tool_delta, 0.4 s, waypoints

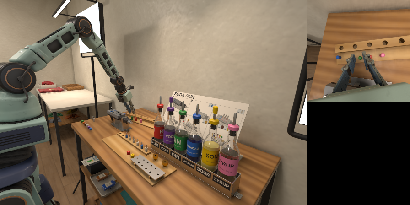R -166 342 1108, 25 87 43, 86 0 -51, 28. Base. Camera 422, 0 24 97, 100 -1 0

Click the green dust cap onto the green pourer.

R492501514500500500500 B500500500
